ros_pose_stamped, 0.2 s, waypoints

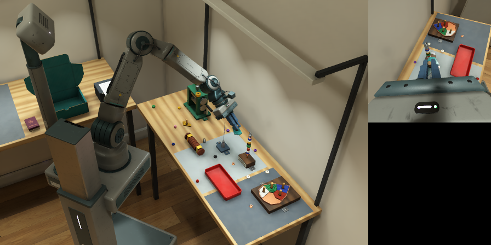R 417 -432 198, -11 -67 -74, -99 17 -1, 8. Base. Camera -909 -839 1417, 67 34 -66, 45 -89 0
pose: {position: {x: 0.4165, y: -0.4318, z: 0.1980}, orientation: {x: 0.601, y: -0.712, z: 0.237, w: 0.275}}
gripper: {position: 0.0082}
base: {forward: 0.0000, left: 0.0000, turn_left: 0.000}

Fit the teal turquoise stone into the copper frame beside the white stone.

pose: {position: {x: 0.3923, y: -0.4449, z: 0.2059}, orientation: {x: 0.658, y: -0.660, z: 0.259, w: 0.254}}
gripper: {position: 0.0001}
base: {forward: 0.0002, left: 0.0000, turn_left: 0.000}
